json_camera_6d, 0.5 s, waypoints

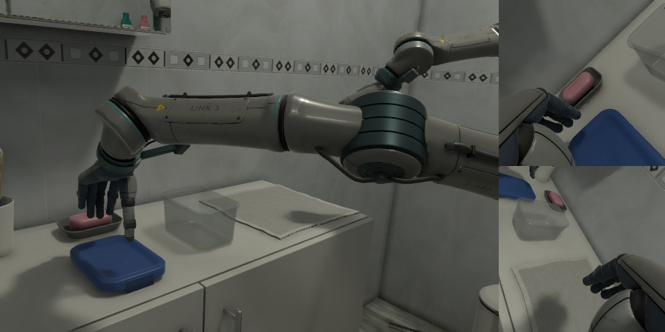R 236 -62 931, -6 97 24, -97 -11 21, 93, tips 15 -10 122, 21 103 119, 4 105 123, -13 105 119, -28 101 98. L -230 96 706, -6 97 25, 60 23 -76, 93, tips 15 10 122, 21 -103 119, 4 -105 123, -13 -106 119, -28 -102 98. Camera 1167, 6 -97 -24
{"right": {"position": [0.236, -0.062, 0.931], "rotation": [-0.231, 0.221, -0.947, -0.971, -0.108, 0.212], "gripper": 0.093, "thumb": [0.015, -0.010, 0.122], "index": [0.021, 0.103, 0.119], "middle": [0.004, 0.105, 0.123], "ring": [-0.013, 0.105, 0.119], "little": [-0.028, 0.101, 0.098]}, "left": {"position": [-0.230, 0.096, 0.706], "rotation": [0.797, -0.103, 0.595, 0.601, 0.234, -0.765], "gripper": 0.093, "thumb": [0.015, 0.010, 0.122], "index": [0.021, -0.103, 0.119], "middle": [0.004, -0.105, 0.123], "ring": [-0.013, -0.106, 0.119], "little": [-0.028, -0.102, 0.098]}}

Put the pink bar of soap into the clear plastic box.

{"right": {"position": [0.236, -0.062, 0.931], "rotation": [-0.231, 0.221, -0.947, -0.971, -0.108, 0.212], "gripper": 0.093, "thumb": [0.015, -0.010, 0.122], "index": [0.021, 0.103, 0.119], "middle": [0.004, 0.105, 0.123], "ring": [-0.013, 0.105, 0.119], "little": [-0.028, 0.101, 0.098]}, "left": {"position": [-0.229, 0.102, 0.705], "rotation": [0.793, -0.099, 0.601, 0.606, 0.220, -0.764], "gripper": 0.093, "thumb": [0.015, 0.010, 0.122], "index": [0.021, -0.103, 0.119], "middle": [0.004, -0.105, 0.123], "ring": [-0.013, -0.106, 0.119], "little": [-0.028, -0.102, 0.098]}}
